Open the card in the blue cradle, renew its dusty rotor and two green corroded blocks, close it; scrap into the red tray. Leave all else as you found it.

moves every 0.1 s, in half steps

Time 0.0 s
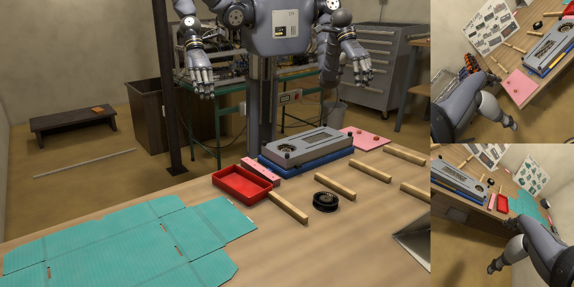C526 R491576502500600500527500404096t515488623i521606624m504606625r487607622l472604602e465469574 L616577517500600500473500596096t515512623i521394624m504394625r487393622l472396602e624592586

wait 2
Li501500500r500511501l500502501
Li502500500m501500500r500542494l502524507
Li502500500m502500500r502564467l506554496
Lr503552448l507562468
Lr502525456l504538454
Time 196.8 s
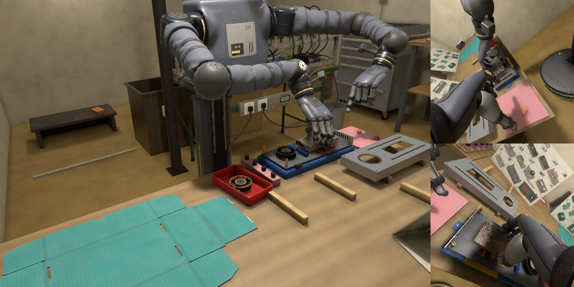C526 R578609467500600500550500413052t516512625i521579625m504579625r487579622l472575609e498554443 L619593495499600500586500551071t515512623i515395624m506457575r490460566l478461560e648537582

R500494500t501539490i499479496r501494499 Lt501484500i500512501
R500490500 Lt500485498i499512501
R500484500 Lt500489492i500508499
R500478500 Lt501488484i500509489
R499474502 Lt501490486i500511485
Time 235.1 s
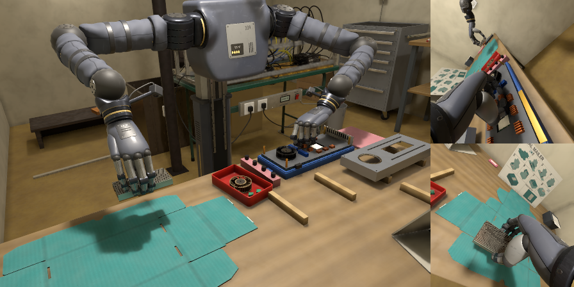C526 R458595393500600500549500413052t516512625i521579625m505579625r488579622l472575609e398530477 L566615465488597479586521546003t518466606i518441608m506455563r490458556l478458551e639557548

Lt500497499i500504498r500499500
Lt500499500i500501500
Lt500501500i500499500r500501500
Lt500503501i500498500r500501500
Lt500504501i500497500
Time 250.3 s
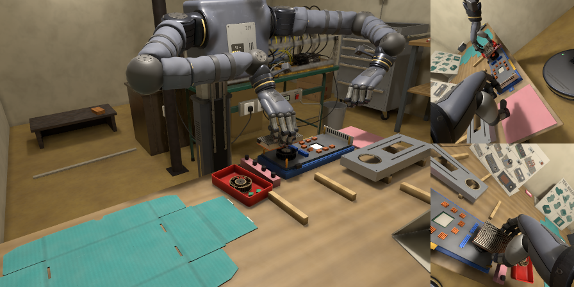C526 R545597448500600500550500413052t515512625i521579625m504579625r488579622l472575609e457547437 L616594493499600498587502550008t517469606i518436608m507457574r490460566l479461559e648536579

L526494519505500496500
L515496510
Le501492503
L500500500
hold
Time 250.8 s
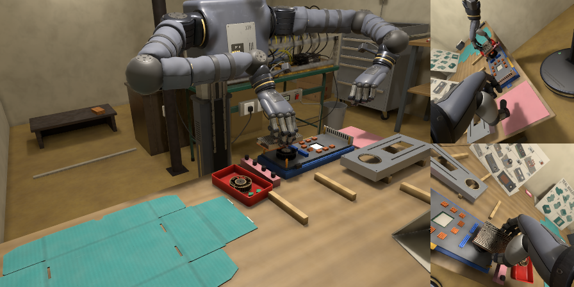C526 R545597448500600500550500413052t515512625i521579625m504579625r488579622l472575609e457547437 L619593495500600500587500550008t517469606i518436608m507457574r490460566l479461559e648535581

R493498496500496500500
R475496484500478500500
R452494467500460500500
R433494453500444500500e372460537
R423494449500436500500e369454550
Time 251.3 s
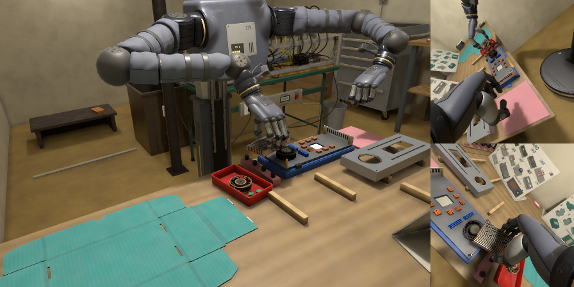C526 R536597442499600500571501430052t515512625i521579625m504579625r488579622l472575609e439542442 L619593495500600500587500550008t517469606i518436608m507457574r490460566l479461559e648535581

R425492450501436498500
R431492452501440498500
R440492453501446498500
R444494457500452500500e465478525
R451494464498458499500
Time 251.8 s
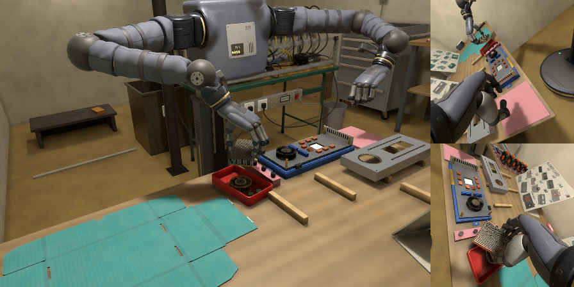C526 R518596429499600500597501476052t515512625i521579625m504579625r488579622l472575609e418534453 L619593495500600500587500550008t517469606i518436608m507457574r490460566l479461559e648535581

R459494472498464499500
R469496478500470500500
R477496483500476500500
hold
R497498498
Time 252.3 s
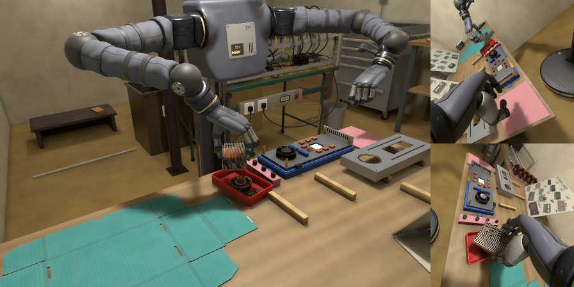C526 R510595423500600500600500500052t515512625i521579625m504579625r488579622l472575609e416533455 L619593494500600500587500550008t517469606i518436608m507457574r490460566l479461559e648535581

hold
hold
R501498503 L473504483499500502500t500502500
L445510463497500505500
L423514446495500508500t500501500
L410514436494500510500e495516433
